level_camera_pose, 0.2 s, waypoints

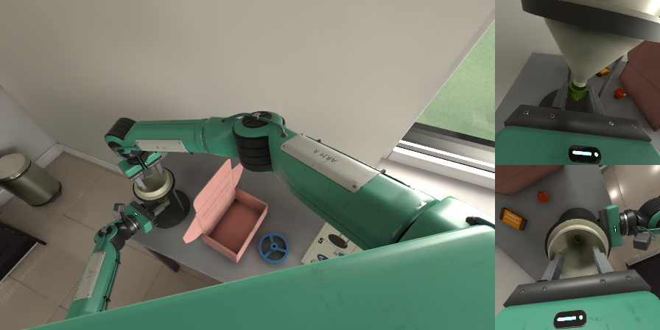R -313 654 415, 0 100 0, -67 0 -74, 58. L -317 788 410, 55 23 80, 82 0 -57, 35. Base. Head -12 54. Camera 867, 0 81 59, 100 0 0
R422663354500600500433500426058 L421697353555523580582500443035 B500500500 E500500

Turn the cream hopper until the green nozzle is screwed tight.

R422664354500600500433499426083 L421697353555523580582500443000
